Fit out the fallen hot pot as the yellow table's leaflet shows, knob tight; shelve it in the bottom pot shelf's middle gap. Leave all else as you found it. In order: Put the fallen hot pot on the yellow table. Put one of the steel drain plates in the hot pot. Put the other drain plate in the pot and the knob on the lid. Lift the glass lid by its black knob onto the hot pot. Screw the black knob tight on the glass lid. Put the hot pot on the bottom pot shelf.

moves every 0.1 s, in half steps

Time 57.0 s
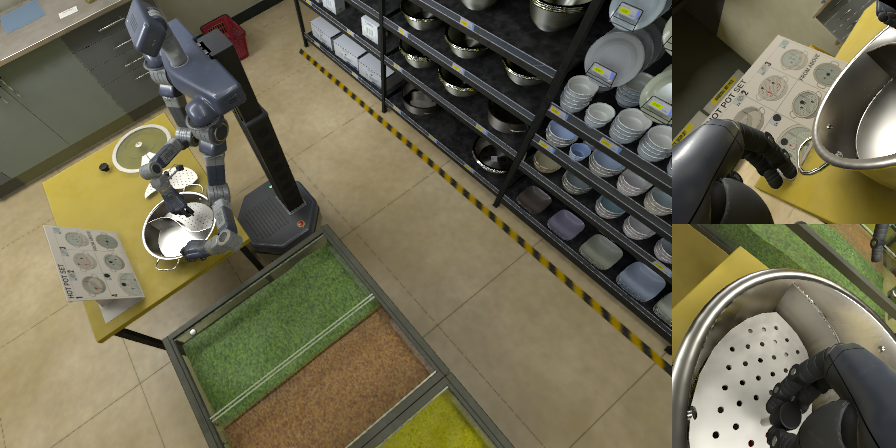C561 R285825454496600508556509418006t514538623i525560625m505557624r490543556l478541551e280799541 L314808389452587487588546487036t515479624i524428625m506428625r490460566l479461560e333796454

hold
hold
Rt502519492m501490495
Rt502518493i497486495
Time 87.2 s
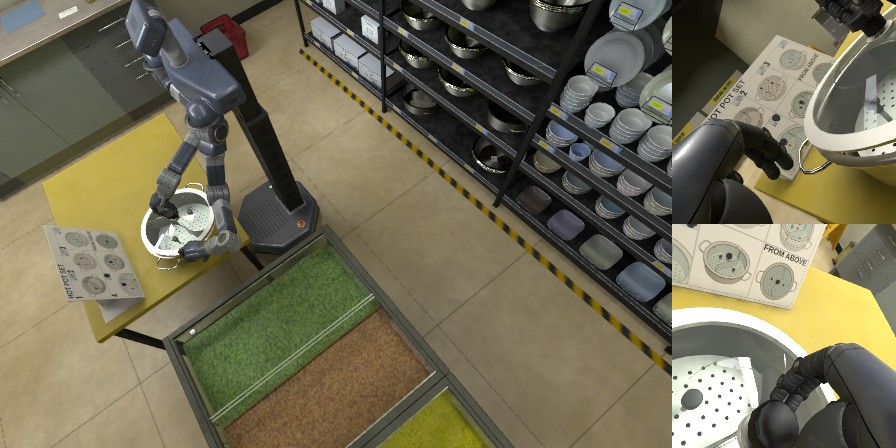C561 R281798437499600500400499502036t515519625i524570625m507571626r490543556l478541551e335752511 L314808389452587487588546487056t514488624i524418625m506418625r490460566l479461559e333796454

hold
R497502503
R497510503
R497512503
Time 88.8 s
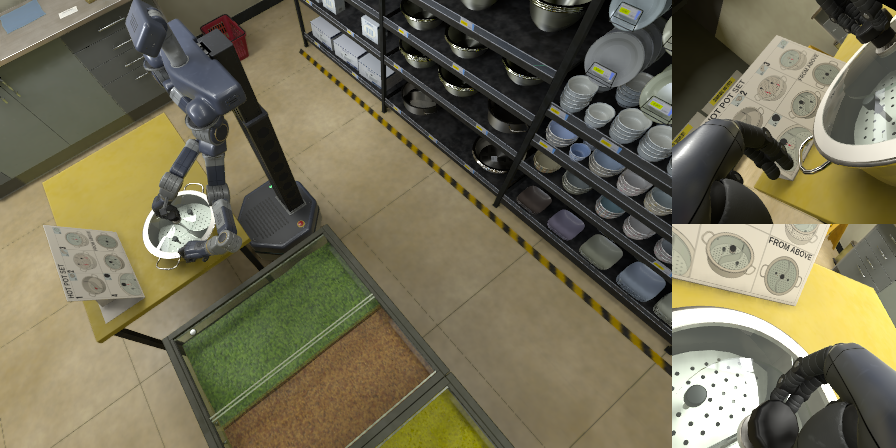C561 R280803437499600500400499502036t517519625i524570625m506570625r490543556l478541551e328765512 L314808389452587487588546487056t514488624i524418625m506418625r490460566l479461559e333796454

Re467530498
Re465528499
R500500502t504538487i497481494m499482492e467524498
R500500502500496500500t501515497i499492498m500493497e477514499
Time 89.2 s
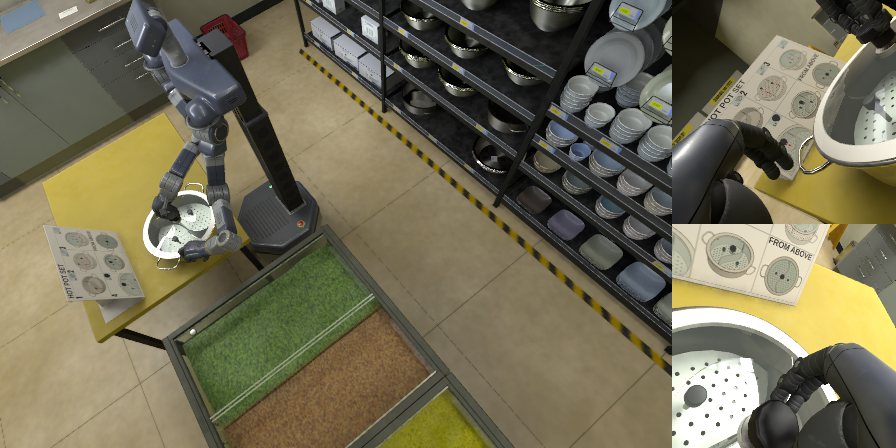C561 R280803436499600500400499502037t517519625i524571625m506570625r490543556l478541551e321771512 L314808389452587487588546487056t514488624i524418625m506418625r490460566l479461559e333796454

R501500504500494500500t500499500i500501500m500501500 L499498504
R501500504500492500500t500498500i500502500m501502500 L493496514501492498500e510512522
R500500502500486500500t499497500i500503500m500503500 L484492527502484493500e518522547
R501500504500464500500t500497500i500503500m500504500 L475488539504478491500e521526569
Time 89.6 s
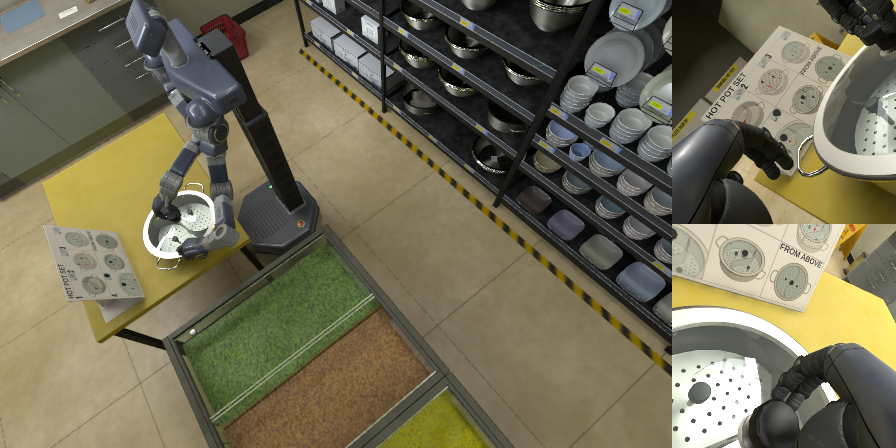C561 R280803436500600500400500491043t517516625i524574625m506574625r490543556l478541551e320773513 L312807392457589485590543494056t514488624i524418625m506418625r490460566l479461559e335798459

R499500504500440500500t499492499i500510500m500510500r500498504l501498502 L466486548505472488500
R499498504500430500500t499495500i500508500r500499503l500498505 L466484552507468486500
R499498502498428500500t498498500i500504500m500504500r500497504l500499504 L466484552507468488500
R500498502498428500500r500499505l500501504 L465484550507468488500
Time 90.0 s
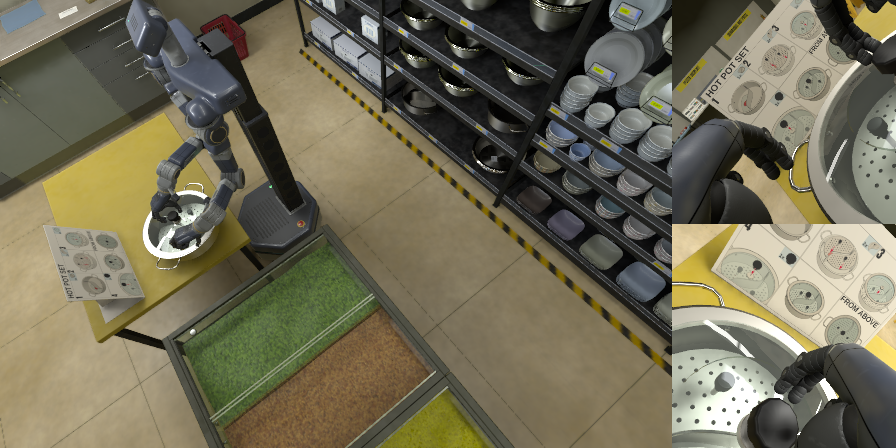C561 R280804437500600500415500448057t516510624i524582625m506582625r490541560l478540555e318782522 L305805401468593481593535515056t514488624i524418625m506418625r490460566l479461559e343803477

R500496502500430500500t499502500l501500504 L465486550507468488500
R500476506500446500500r500500504l501499504 L465486550508468490500
R501458512497464503500 L465484550510470491500
R506466533489474507500r500500502e500520533 L465484550510470491500
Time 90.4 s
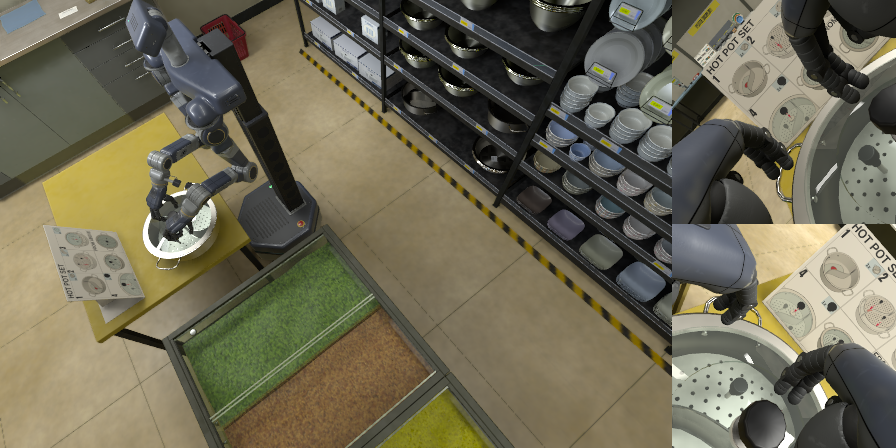C561 R280798438498600497445497417054t515512624i524581625m506581626r490540565l479539559e315786525 L297801413483597482588524541056t514488624i524418625m506418625r490460566l479461559e355803486

R511486559482476511500 L465486550512468491500
R511500576475478515500 L465484550512468491500
R509506578473480515500e428568625 L465484550512468491500
R509508576472480513500e399556632 L465484550513468493500
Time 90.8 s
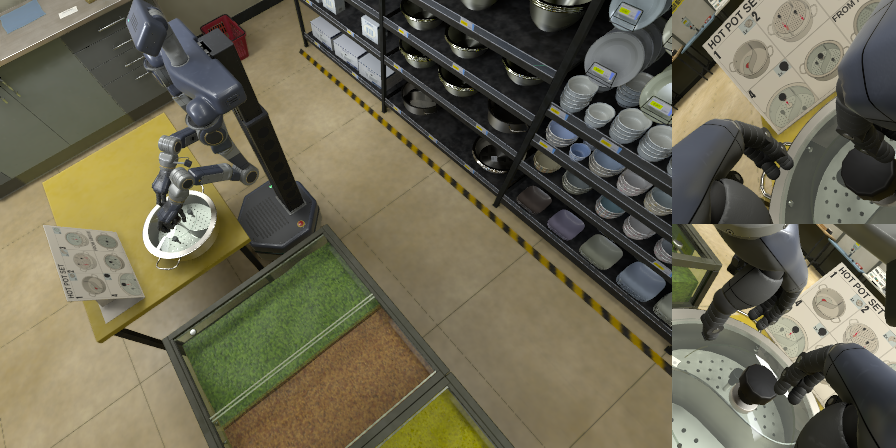C561 R282798453489597478461475411054t515512624i524581625m506581626r490540566l479539559e307799547 L289798424493599488577513563056t514488624i524418625m506418625r490460566l479461559e356803485

R509510576472480511500e386534640 L466486548513468493500
R510514572473480509500 L468486545513468495500
R510520565473478509500 L468486545513468495500
R508526548473478509500 L475488539511474495500
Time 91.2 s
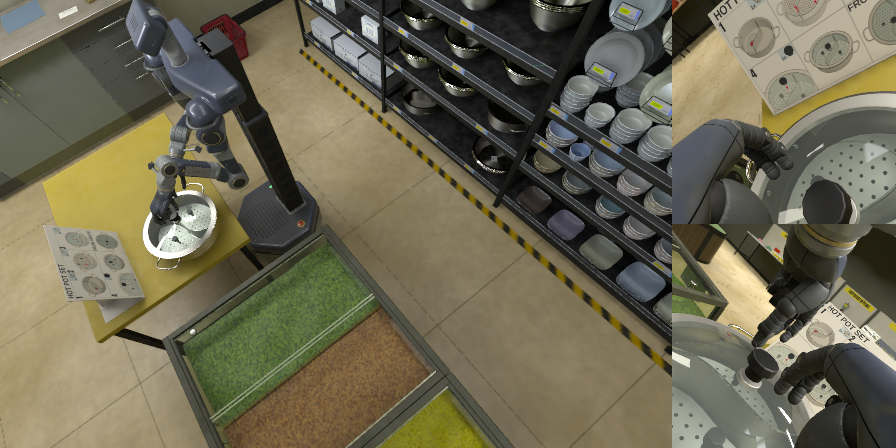C561 R284800465488590458475456413054t515512624i524581625m506581626r490540566l479539559e282802578 L283796433498600496562504579056t514488624i524418625m506418625r490460566l479461559e346803481

R503534528473478507500 L483492529510482498500
R501534514478482503500 L491496515506492499500
R501526506484486502500
R502514501492490502500
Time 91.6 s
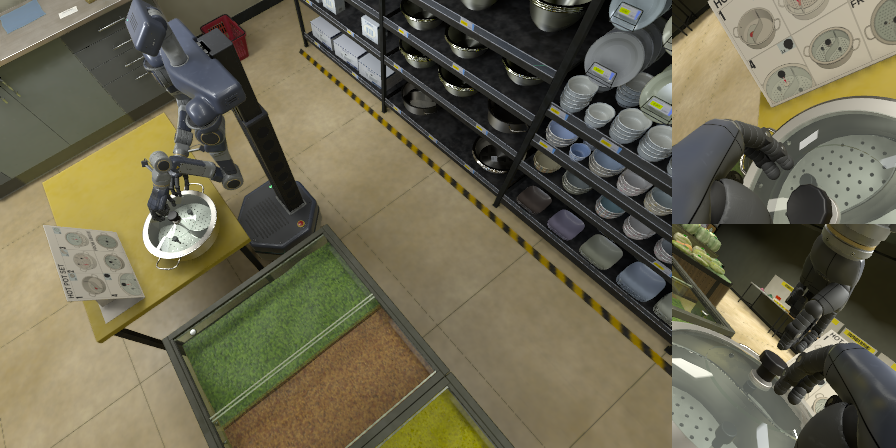C561 R284806469492581443488442419054t515512624i524581625m506581626r490540566l479539559e271795594 L280795437500600500555500583056t514488624i524418625m506418625r490460566l479461559e341802480

hold
hold
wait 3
R502500500 L502500500
hold
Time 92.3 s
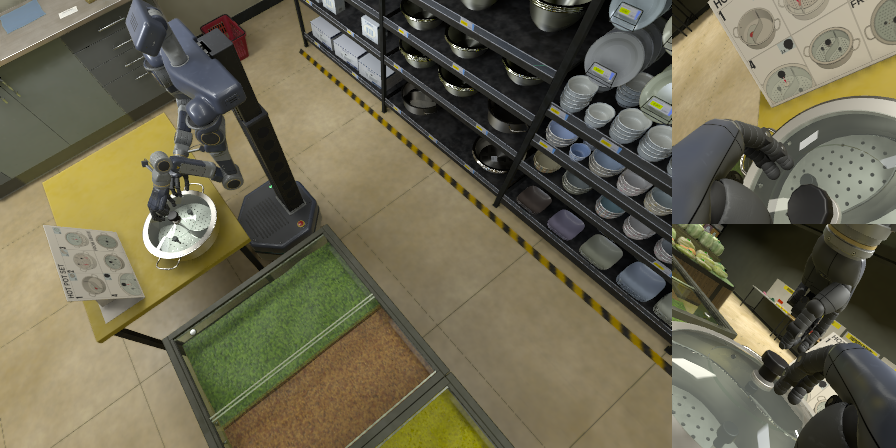C561 R284807469493581442490441420054t515512624i524581625m506581626r490540566l479539559e270795594 L280795437500600500555500583056t514488624i524418625m506418625r490460566l479461559e341802480

R502500500
hold
hold
R502506501 L502518501
R502514501 L502536501
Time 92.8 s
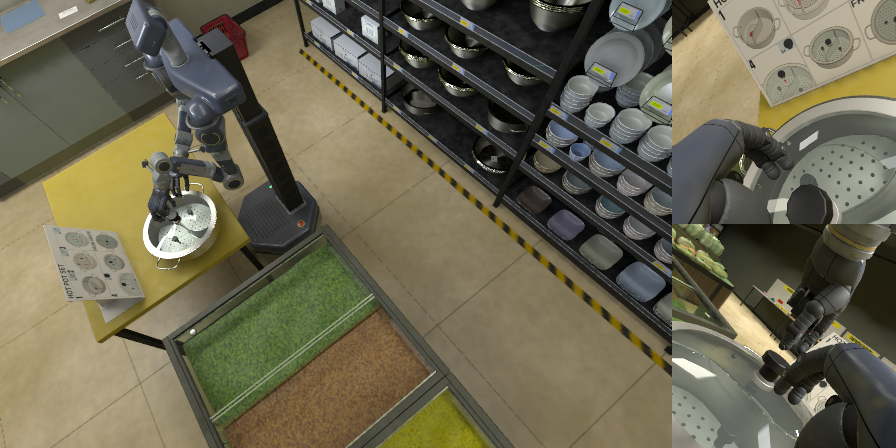C561 R284808468493581442490441420054t515512624i524581625m506581626r490540566l479539559e271795594 L280797436500600500555500583056t514488624i524418625m506418625r490460566l479461559e342803480

R502518501 L502540501
R502518501 L502532501
R502516501 L502520501
R502514501
